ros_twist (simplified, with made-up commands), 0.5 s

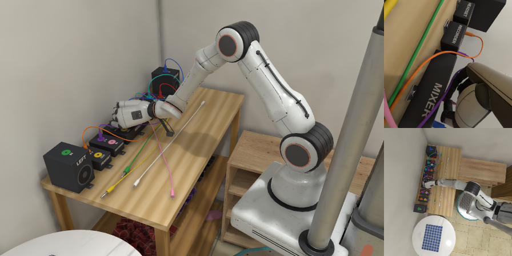R 846 20 905, 89 -29 -35, 31 95 0, 0, tips 23 53 155, 28 78 158, 9 64 89, -15 61 79, -32 60 72. Base. Camera -112 773 1620, 50 -67 -55, -80 -60 1

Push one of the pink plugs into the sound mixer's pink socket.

twist: {linear: {x: 0.001, y: 0.000, z: -0.001}, angular: {x: 0.00, y: 0.00, z: 0.00}}
gripper: {position: 0.009}
thumb: {thumb_x: -0.002, thumb_y: -0.028, thumb_z: 0.008}
index: {index_x: -0.006, index_y: 0.034, index_z: 0.009}
middle: {middle_x: 0.000, middle_y: -0.004, middle_z: 0.025}
ring: {ring_x: 0.000, ring_y: -0.004, ring_z: 0.018}
little: {little_x: 0.001, little_y: -0.004, little_z: 0.018}
cmd_vel: {linear: {x: 0.000, y: 0.000}, angular: {z: 0.000}}
